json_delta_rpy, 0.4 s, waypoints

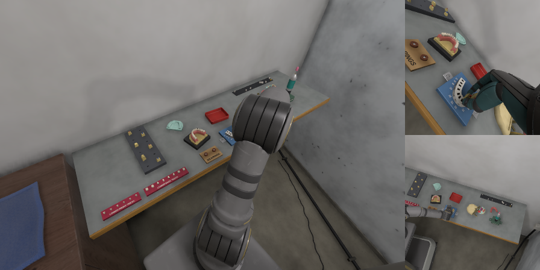R 318 -354 54, 1 0 -100, 100 6 1, 4, tips 14 27 104, 14 50 105, 5 38 52. Base. Head -39 48. Camera 1 108 608, 52 -43 -74, -63 -78 0

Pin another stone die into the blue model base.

{"arm": {"position": {"x": 1.3, "y": -1.9, "z": -5.9}, "grip": 0.00, "thumb": {"thumb_x": 1.0, "thumb_y": 7.0, "thumb_z": -2.0}, "index": {"index_x": 1.1, "index_y": -8.1, "index_z": -2.8}, "middle": {"middle_x": 0.0, "middle_y": -0.5, "middle_z": 0.6}}, "base": {"forward": 0.1, "left": 0.2, "turn_left": 0.0}}
